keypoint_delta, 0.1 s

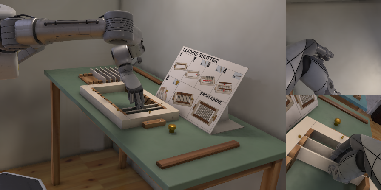R 12 538 1399, 9 99 14, 45 9 -89, 10, tips 19 52 129, 26 78 137, 7 77 138, -11 43 72. L -358 279 1901, 76 -56 -33, -45 -8 -89, 104, tips 9 10 133, 25 -112 135, 6 -113 135, -11 -113 131. Base. Camera 577, 3 33 94, 100 -8 0

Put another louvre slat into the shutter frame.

R505468492501500494499499503t500500501i500498500m500498499r500500501 L500500499
